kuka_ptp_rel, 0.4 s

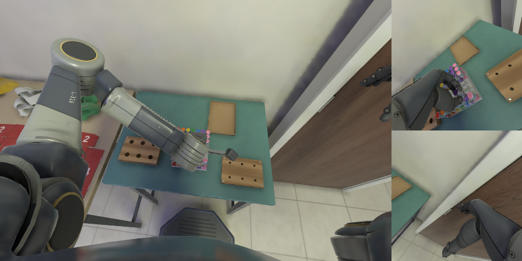R joints 81 75 -54 100 73 -91 8, 451 -421 1210, 0 0 -100, 100 0 0, 96, tips 15 -12 123, 21 106 124, 4 106 125, -13 107 122, -28 104 102. L joints 13 85 -120 117 -139 79 -61, 346 22 970, -11 0 -99, -99 1 11, 9, tips 15 -36 124, 24 -59 125, 6 -60 125, -10 -43 55, -22 -42 51. Torso joints 701. Base. Head 7 59. Camera 101 6 1546, 51 6 -86, 12 -99 0

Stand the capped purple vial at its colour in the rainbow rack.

R: PTP_REL {A1 -0.05, A2 0.01, A3 -0.02, A4 -0.01, A5 -0.03, A6 0.01, A7 0.03}
L: PTP_REL {A1 -0.99, A2 -0.60, A3 -1.05, A4 0.64, A5 -2.19, A6 1.68, A7 2.03}
L: GRIP(0.0)
